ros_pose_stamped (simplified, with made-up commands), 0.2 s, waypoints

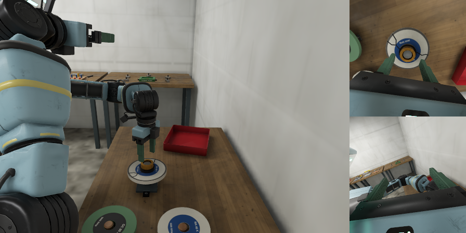R 318 27 554, 27 96 -7, 96 -27 -8, 110. L 451 136 140, 0 0 -100, 50 87 0, 64. Camera 499 -568 572, 7 93 -37, 100 -6 3
right_pose: {position: {x: 0.3182, y: 0.0274, z: 0.5536}, orientation: {x: -0.599, y: -0.421, z: -0.525, w: 0.433}}
right_gripper: {position: 0.1100}
left_pose: {position: {x: 0.4515, y: 0.1359, z: 0.1399}, orientation: {x: -0.257, y: -0.966, z: 0.002, w: 0.002}}
left_gripper: {position: 0.0643}

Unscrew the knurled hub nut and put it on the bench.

right_pose: {position: {x: 0.3181, y: 0.0275, z: 0.5537}, orientation: {x: -0.599, y: -0.421, z: -0.525, w: 0.433}}
left_pose: {position: {x: 0.4515, y: 0.1359, z: 0.1329}, orientation: {x: -0.257, y: -0.966, z: 0.002, w: 0.002}}
